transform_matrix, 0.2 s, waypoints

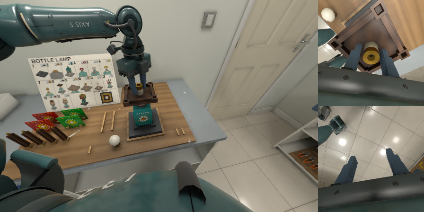R 378 -361 271, 0 1 -100, 88 -47 0, 63. L 441 168 240, 1 0 -100, 91 -41 1, 40. Base. Head 12 43. Camera 110 17 475, 72 15 -68, 21 -98 0
right matrix: 0.469 0.883 0.003 0.378 0.883 -0.469 0.007 -0.361 0.008 -0.001 -1.000 0.271; gripper: 0.063
left matrix: 0.414 0.910 0.008 0.441 0.910 -0.414 0.000 0.168 0.004 0.007 -1.000 0.240; gripper: 0.040
base: 0.000 0.000 0.000
head: 0.209 0.749

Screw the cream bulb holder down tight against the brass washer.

right matrix: 0.469 0.883 0.005 0.379 0.883 -0.469 0.010 -0.361 0.011 -0.001 -1.000 0.271
left matrix: 0.413 0.911 0.007 0.442 0.911 -0.413 0.001 0.168 0.004 0.006 -1.000 0.240; gripper: 0.002
